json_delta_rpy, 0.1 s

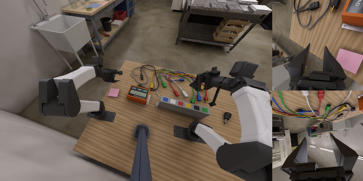R 323 -274 187, 68 48 -55, -60 80 -5, 75. L 341 241 98, 56 -30 -77, -82 -3 -58, 46. Camera -91 15 632, 54 12 -84, 21 -98 0

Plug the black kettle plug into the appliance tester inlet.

{"right": {"position": {"x": 9.8, "y": 15.5, "z": -1.3}, "rotation": {"roll": -1.1, "pitch": 0.8, "yaw": 3.9}}, "left": {"position": {"x": 9.7, "y": -14.0, "z": -2.0}, "rotation": {"roll": 4.7, "pitch": 1.6, "yaw": -5.9}}}
